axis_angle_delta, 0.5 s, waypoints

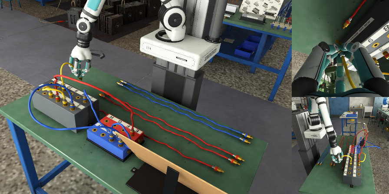R 403 -312 152, 19 -8 -98, 94 -28 21, 12, tips 0 -13 146, 13 -5 147, 9 12 147, -9 12 147, -12 -4 147. Base. Camera 1144 564 798, -69 -44 -57, -57 82 6

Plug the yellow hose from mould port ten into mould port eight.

position: 1.8 6.5 3.3; rotation: -0.16 -0.14 -0.98 21.1; gripper: 0.0; thumb: 0.0 1.2 -0.7; index: -1.4 0.5 -0.9; middle: -1.0 -1.4 -1.0; ring: 1.1 -1.3 -0.9; little: 1.3 0.5 -0.8
base: 0.0 0.0 0.0
